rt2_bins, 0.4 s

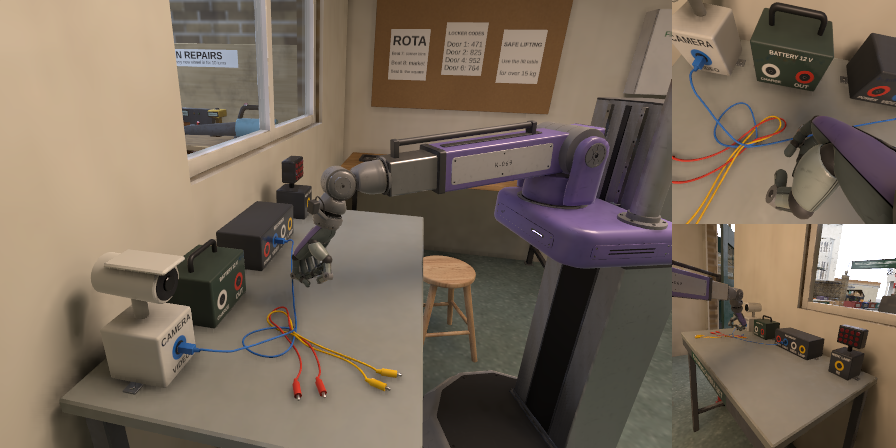R 671 138 78, -18 54 -82, 71 -50 -49, 7, tips 18 29 104, 18 65 105, 6 36 86, -9 32 78, -19 32 70. Base. Camera 733 864 514, -13 -92 -37, -99 13 3

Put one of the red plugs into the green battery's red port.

0 134 185 118 110 76 212 243 128 130 129 127 129 129 128 128 128 128 129 128 128 128 128 128 128 128
